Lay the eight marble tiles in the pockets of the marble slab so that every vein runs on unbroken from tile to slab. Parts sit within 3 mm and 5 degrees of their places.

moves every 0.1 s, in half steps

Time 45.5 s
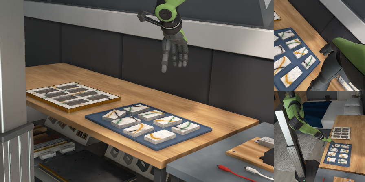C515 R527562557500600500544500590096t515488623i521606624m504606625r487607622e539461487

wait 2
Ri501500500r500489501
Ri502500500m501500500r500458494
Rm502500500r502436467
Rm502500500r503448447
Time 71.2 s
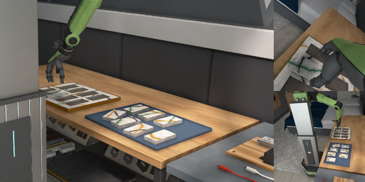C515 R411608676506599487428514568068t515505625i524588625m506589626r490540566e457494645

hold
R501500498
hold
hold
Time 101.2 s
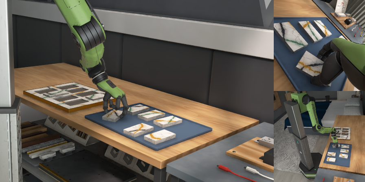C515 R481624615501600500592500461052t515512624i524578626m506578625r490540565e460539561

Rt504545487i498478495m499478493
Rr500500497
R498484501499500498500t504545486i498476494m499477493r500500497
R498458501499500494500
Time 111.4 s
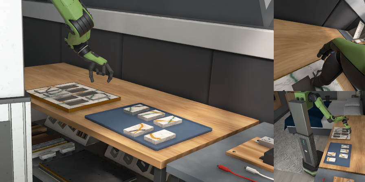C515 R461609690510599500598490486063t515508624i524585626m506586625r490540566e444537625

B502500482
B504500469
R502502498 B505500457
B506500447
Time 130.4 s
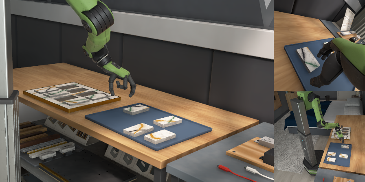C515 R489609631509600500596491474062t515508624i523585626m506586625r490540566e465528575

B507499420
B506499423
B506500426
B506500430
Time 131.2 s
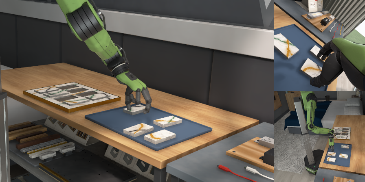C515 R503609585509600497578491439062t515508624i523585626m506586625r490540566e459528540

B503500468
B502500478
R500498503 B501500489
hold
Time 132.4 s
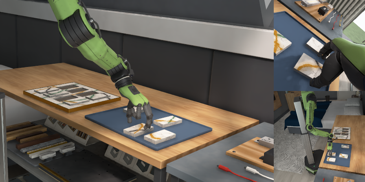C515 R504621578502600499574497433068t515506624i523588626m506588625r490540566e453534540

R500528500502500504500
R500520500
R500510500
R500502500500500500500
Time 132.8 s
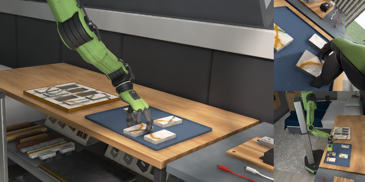C515 R504624578501600500574499433068t515505624i523588626m506588625r490540566e452536542

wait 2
Rt500505500i500496500m500495500
hold
Rt500505500m500495500
Rt500505500i500496500m500495500
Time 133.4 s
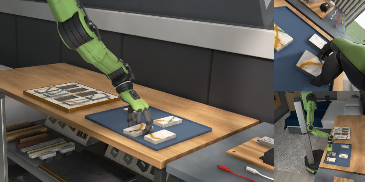C515 R504624578501600500574499433059t515510624i523584626m506583625r490540566e452536542

Rt500504500i500496500m500495500
Rt500504500i500496500m500495500
Rt500499500i500496500m500500499
Ri500500499m500499500
Rt501516498i500493499m500492498r500500499
Rt503533493i499485498m500484496r500500497
Rt504544486i498478496m499478493
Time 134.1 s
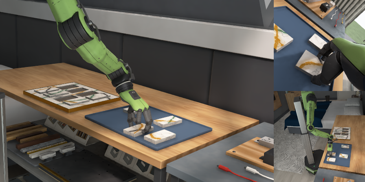C515 R504624578501600500574499433051t515514624i524580625m506580625r490540565e452536542

Rr500500497
R500484500500500497500t504544486i498476495m499476493r500500497
R499458502497500493500
R500430500493490493500r500500497
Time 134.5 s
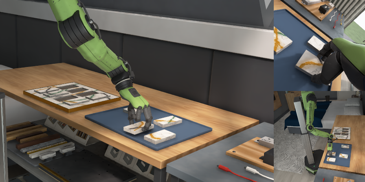C515 R505620578503600499574497433049t515514625i523579625m506579625r490540561e453534540

R501408496489474492500t504544485r500500497
R500420493488460496500
R500464493488450506500m500478493r500501498
R500494493486446512500
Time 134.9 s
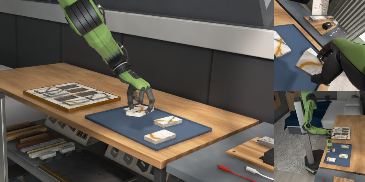C515 R505606577505600492589492456049t515514625i523579625m506578625r490541558e460522530

R497502493488444514500
R490502493488444514500t503544485r500501499
R486502493488446514500
R483500493486444512500
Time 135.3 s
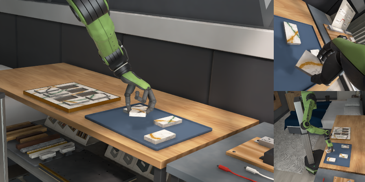C515 R503606575500599483600499497049t515514625i523579625m506579625r490542557e464514525

R483500493486444512500r499501499
R480500494488444514500
R476498496489444512500
R472496498489444512500
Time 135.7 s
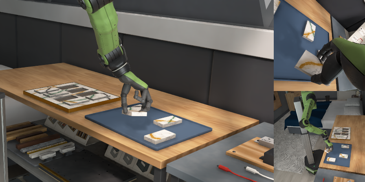C515 R500606573500597475594509534049t515514625i523579625m506579625r489543556e468505523

R471494499492446511500
R468494497492446511500
R462496495492444511500
R459498489494446513500
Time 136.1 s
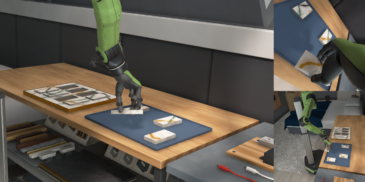C515 R493605573505595468567521572049t515514625i523579625m506579625r489543556e472498522

R459498481494450513500
R464498482495458511500
R473498486497472508500
R485498494498486503500
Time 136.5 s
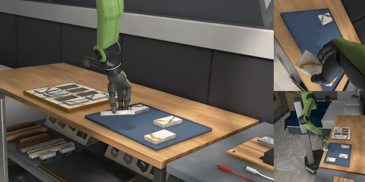C515 R485605569508594466540528587049t515514625i523579625m506579625r489543556e474492522

R494498498499494502500
hold
R500498500
hold
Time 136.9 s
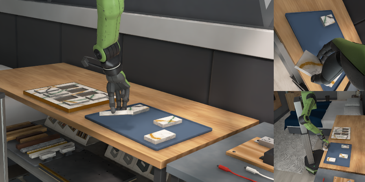C515 R485605569508594466537529588049t515514625i523579625m506579625r489543556e475491522

hold
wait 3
B500500502
B499500507
R499500502 B498500516
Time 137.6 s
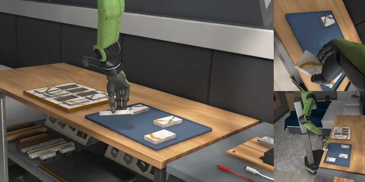C515 R485605570508594466536529589049t515514625i523579625m506579625r489543556e475491523

B498500526
B498500534
R499498504500500500500 B497500542
B495500549
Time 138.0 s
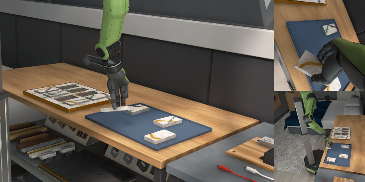C515 R484605582512594467526529592049t515514625i523579625m506579625r489543556e479492532

B495500556
B494500562
B494500567
B494500571
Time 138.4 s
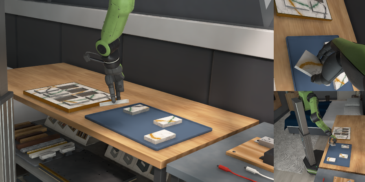C515 R481605601518594470508529595049t515514625i523579625m506579625r489543556e485492551

B494500576
B493499579
B492499581
B492499582
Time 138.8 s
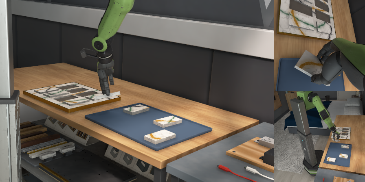C515 R472605622524594475488529595049t515514625i523579625m506579625r489543556e487492576

B493499583
B493499582
B493499580
B493499578
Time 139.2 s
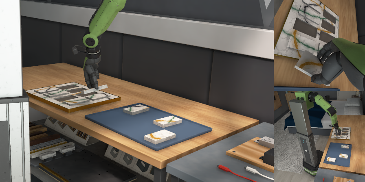C515 R455605645530594482462529588049t515514625i523579625m506579625r489543556e483492602

B493499574
B494500569
B494500565
B495500560
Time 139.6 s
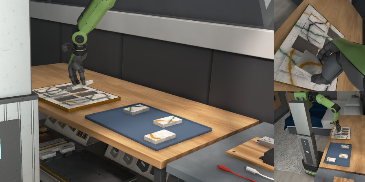C515 R439605659533594489445529578049t515514625i523579625m506579625r489543556e474492623

B496500553
B496500545
B496500538
B497500530
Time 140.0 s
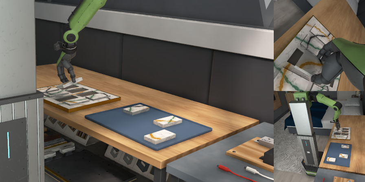C515 R427605666534594493435529571049t515514625i523579625m506579625r489543556e466492636

R500500498 B498500522
B499500514
R500500500
hold
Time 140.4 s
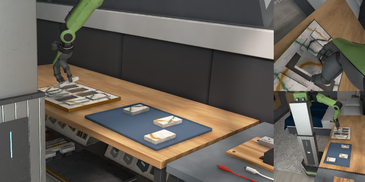C515 R423605667534594494433529568049t515514625i523579625m506579625r489543556e463492640

hold
R500500498500500502500 B500500500
R505510497496500509500
R510520494494500517500
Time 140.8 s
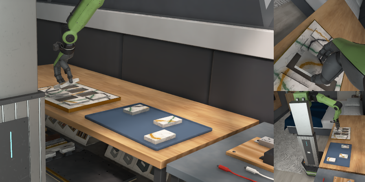C515 R424606667531595493432528568049t515514625i523579625m506579625r489543556e463492639

R514528491495502523500
R514530491496502526500
R512528492501502523500
R508524493502502517500
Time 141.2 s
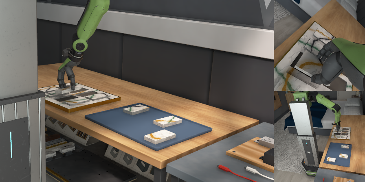C515 R427614665513599491429516568049t515514625i523579625m506579625r489543556e464497631

R503522497506502510500
R500520498507500504500
R498512498
hold
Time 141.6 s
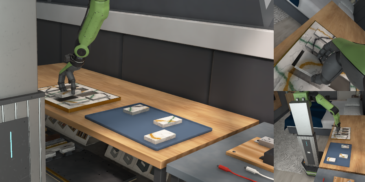C515 R427617664510599494428512569049t515514625i523579625m506579625r489543556e463503625

hold
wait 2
R496504499502502502500
R492508498503502503500
R494506499
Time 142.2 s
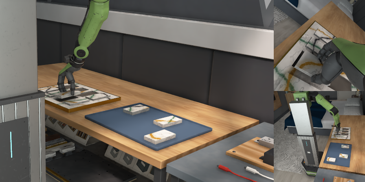C515 R426618664509599495429510569049t515514625i523579625m506579625r489543556e463504624

hold
hold
hold
hold
R498504500502500500500
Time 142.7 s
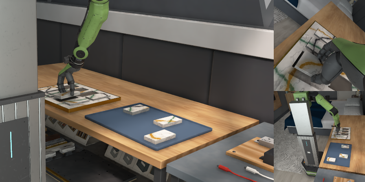C515 R426618664509599495429510570049t515514625i523579625m506579625r489543556e463505623

R498508498504498499500
R498510498504498499500
R498510500504500501500
R498506502
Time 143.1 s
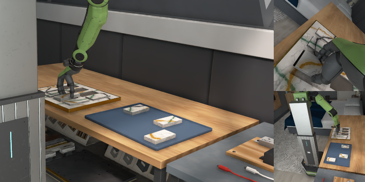C515 R426621664509600498428508569049t515514625i523579625m506579625r489543556e462508621

R496502501
R491500502
R487500501502500500500
R488500499
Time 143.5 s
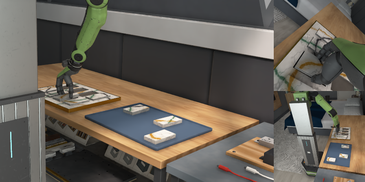C515 R424621664509600499428507569049t514514625i523578625m506578625r489543556e461509620

R488500497
R490498498i499479495
R492500498
R494500501
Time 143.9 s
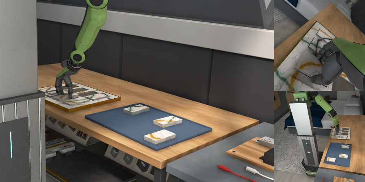C515 R423621664509600499429507570049t514513624i524577625m506577625r489543556e461509619

R496500501502500500500
R496500501i498481496m499481494
hold
hold
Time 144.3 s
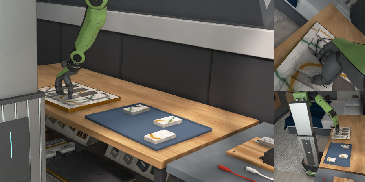C515 R423621664508600500429506570049t514512624i523576625m505577625r489543556e461510619

R500500502
hold
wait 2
R497500503t502530494i499489498m500488497
R495502503t500505500i500498500m500498500
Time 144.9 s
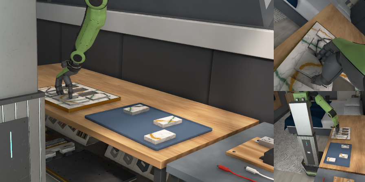C515 R423622664508600500428506569050t514511624i523576625m505576625r489543556e461510619

R498502502t500499500i500501500m500501500
R500500498t500499500i500504501m500503500
R503500497t500499500i500506501m500505500
Rt500496499i500510501m500508500r500499502
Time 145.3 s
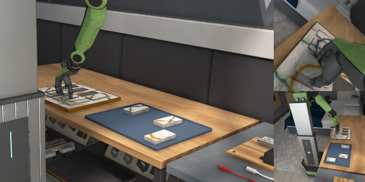C515 R423622664508600500428506569055t514507624i523575624m505578625r489543556e461510619

R503500497t501497500i501515501m500512501r500499505
R502494498498500500500t501499500i501518501m501512501r501497506
R502472500492500498500t501502500i502519500m501512500r501498506
R500450508485500495500t501503500m501510500r500499505
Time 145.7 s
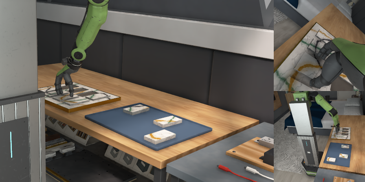C515 R424619664508600497428508569069t514505624i524589626m506589625r490540562e462507621

R497442532488496489500t501503500i501507499m501501500r500500504
R504448556494490489500i500494500m500495500
R537472565497490497500t500501500i499491501m500494500
R577496560498496508500i499491501m500495500
